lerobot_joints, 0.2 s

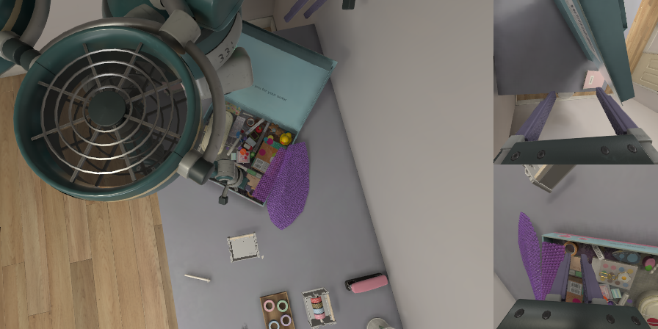R joints 5 24 -39 77 15 -52 -61, 299 -185 85, 29 4 -96, -95 -10 -29, 19. L joints 35 91 -49 112 -70 92 -8, 168 314 377, -37 -31 -88, -37 -82 44, 80. Torso joints 752. Camera 356 -269 1111, -10 15 -98, 84 54 0
{"right_j1.pos": 4.8, "right_j2.pos": 24.3, "right_j3.pos": -38.8, "right_j4.pos": 77.5, "right_j5.pos": 15.2, "right_j6.pos": -51.9, "right_j7.pos": -61.4, "right_grip.pos": 23, "left_j1.pos": 35.5, "left_j2.pos": 91.0, "left_j3.pos": -49.2, "left_j4.pos": 111.7, "left_j5.pos": -69.5, "left_j6.pos": 91.7, "left_j7.pos": -7.9, "left_grip.pos": 100, "t1.pos": 751.7}

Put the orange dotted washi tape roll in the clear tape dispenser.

{"right_j1.pos": 8.7, "right_j2.pos": 20.1, "right_j3.pos": -40.3, "right_j4.pos": 64.6, "right_j5.pos": 15.3, "right_j6.pos": -45.1, "right_j7.pos": -63.9, "right_grip.pos": 23, "left_j1.pos": 35.5, "left_j2.pos": 91.0, "left_j3.pos": -49.2, "left_j4.pos": 111.7, "left_j5.pos": -69.5, "left_j6.pos": 91.8, "left_j7.pos": -7.9, "left_grip.pos": 100, "t1.pos": 751.7}
